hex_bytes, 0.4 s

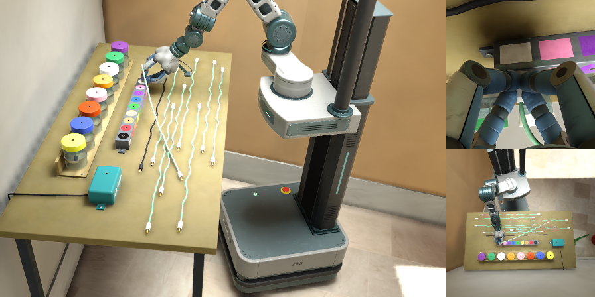R -235 988 1716, -68 73 3, -60 -53 -60, 6, tips 0 -10 154, 9 0 154, 0 15 156, -18 0 157. Base. Camera 1049, 4 61 79, 100 -6 0

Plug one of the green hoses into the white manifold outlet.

7DD82F7E48088077FFFFF8007C281884D8008238008508337B7800829800800800
